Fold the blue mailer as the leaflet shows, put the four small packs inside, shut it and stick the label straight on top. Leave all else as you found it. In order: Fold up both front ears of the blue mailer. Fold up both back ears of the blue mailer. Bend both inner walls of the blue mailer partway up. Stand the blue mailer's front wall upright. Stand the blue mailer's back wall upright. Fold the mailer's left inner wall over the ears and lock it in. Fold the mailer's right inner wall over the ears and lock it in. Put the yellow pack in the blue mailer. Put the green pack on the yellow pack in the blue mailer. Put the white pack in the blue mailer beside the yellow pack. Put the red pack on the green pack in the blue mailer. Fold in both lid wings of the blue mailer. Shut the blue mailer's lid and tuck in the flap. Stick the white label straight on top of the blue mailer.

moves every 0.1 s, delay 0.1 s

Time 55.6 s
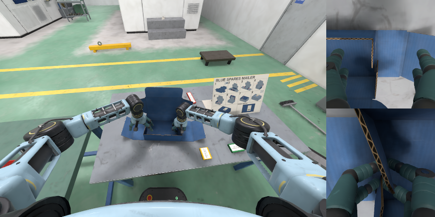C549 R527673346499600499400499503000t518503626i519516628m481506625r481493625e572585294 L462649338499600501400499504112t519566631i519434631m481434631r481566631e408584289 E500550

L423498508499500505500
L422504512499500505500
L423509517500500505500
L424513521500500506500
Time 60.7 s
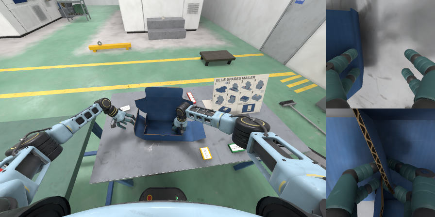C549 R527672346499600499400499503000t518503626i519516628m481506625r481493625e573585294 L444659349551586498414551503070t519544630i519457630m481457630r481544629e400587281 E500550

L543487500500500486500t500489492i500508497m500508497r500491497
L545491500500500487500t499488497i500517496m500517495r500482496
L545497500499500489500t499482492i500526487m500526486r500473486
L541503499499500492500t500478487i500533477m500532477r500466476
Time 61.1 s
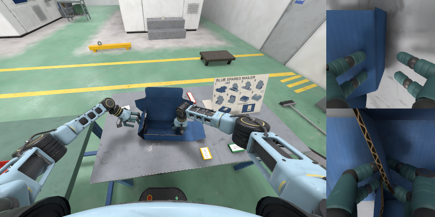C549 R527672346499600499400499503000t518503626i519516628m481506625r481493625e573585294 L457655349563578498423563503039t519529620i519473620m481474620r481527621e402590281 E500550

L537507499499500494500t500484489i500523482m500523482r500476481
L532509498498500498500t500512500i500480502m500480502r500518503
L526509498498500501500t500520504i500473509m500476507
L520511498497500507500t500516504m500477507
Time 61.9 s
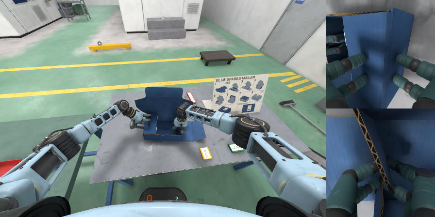C549 R527672346499600499400499503000t518503626i519516628m481506625r481493625e573585294 L473660347556582494418557501041t519529613i519472612m481472613r481528613e411593284 E500550

L501520499498501527500
L500516500498501521500
hold
hold
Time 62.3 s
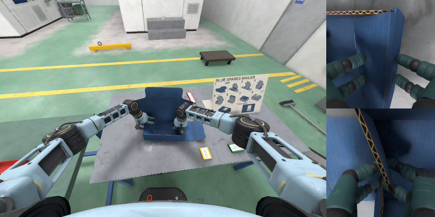C549 R527673346499600499400499503000t518503625i519516628m481506625r481493625e572585294 L473665347534594492406534501041t519529613i519472613m481470614r481528613e416590289 E500550

L498504501m500494500
Lm500495500
hold
hold
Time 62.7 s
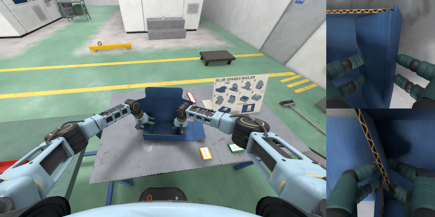C549 R527672346499600499400499503000t518503625i519516628m481506625r481493625e572585294 L473665347531595492405531501041t519529613i519472613m481470614r481528613e417589290 E500550

L495508501500501508500t500497497i500503497m500497500r500497497
Ri500485494m500488493r500512493 L491513501500501515500m500499500
L488517501500501522500i500501500m500499500
L488517501500501524500t500497498i500499501m500499500r500497498
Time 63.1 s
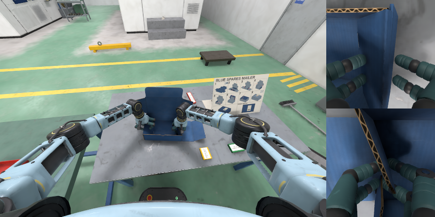C549 R527673346499600499400499503000t519505625i519518628m481506625r481492625e572585294 L472667347522597492403522502036t519526611i519474611m481470614r481526611e419589291 E500550

Ri500482494 L489514501500502523500t500496499m500500501r500497499
L492511501501502519500t500496499m500500501r500496499
L495508501501501513500t500496499m500500501r500496499
L498506501t500495500m500501500r500495500
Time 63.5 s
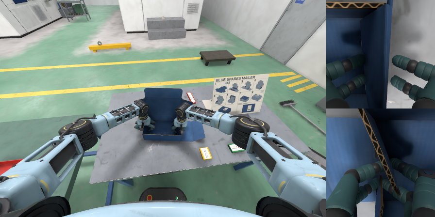C549 R527673346499600500400499503000t518507623i519521629m481506625r481492625e572586294 L468671346499600493400499504033t519522609i519473612m481470614r481523609e426588293 E500550

R499508501 L499506501t500495500r500495500
R499506501 L499505501t500495500m500501500r500495500
R499505501 L499504501t500495500r500495500
R499503501 Lt500495500r500495500
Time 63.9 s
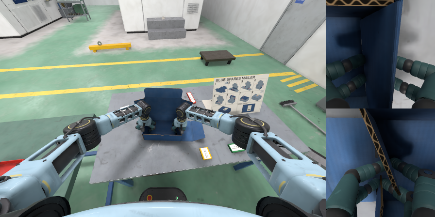C549 R527673346499600500400499503000t518508623i519521629m481506625r481492625e572586294 L468672346495600493400495504028t519517609i519473612m481470614r481517609e429588294 E500550

R499502501 L500502500t500497500r500495500
R500501500 Lt500499500r500499500
Lt500496496i500509496m500510496r500494495
Lt500491493i500518491m500519491r500487490
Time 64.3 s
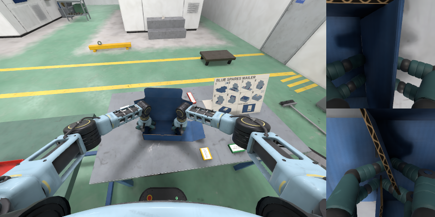C550 R527673345499600500400499503000t518508623i519522629m481506625r481492625e573585293 L469673346494600493400495504025t519514609i519473612m481470614r481514610e429588293 E500550

Lt500488490i500523486m500525486r500483485
R499501500 Lt500490492i500519488m500521488r500485487
Lt500492495i500515491m500515492r500488491
Lt500494497i500512492m500512493r500490494
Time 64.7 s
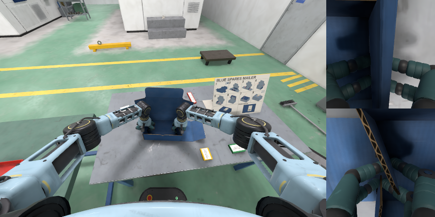C550 R527673345499600499400499503000t518508623i519522629m481506625r481492625e574585292 L468673346494600493400495504011t519509605i519482609m481481611r481509604e429588292 E500550

hold
Lt500495497
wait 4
Li500513491m500513492
hold
hold
hold
Lt500495498i500513490r500491495
hold
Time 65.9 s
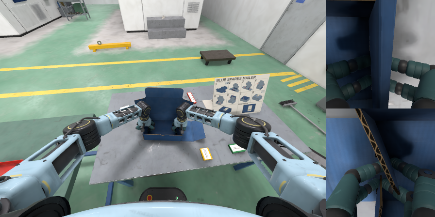C550 R527673345499600499400499503000t518508623i519522629m481506625r481492625e573585292 L468673345494600493400495504011t519509605i519482609m481481611r481509605e429588292 E500550

hold
Lt500493495i500517486m500517487r500487491
Lt500492494i500518485m500518486r500486489
hold
Lt500493495r500487490
Lt500493496r500487491
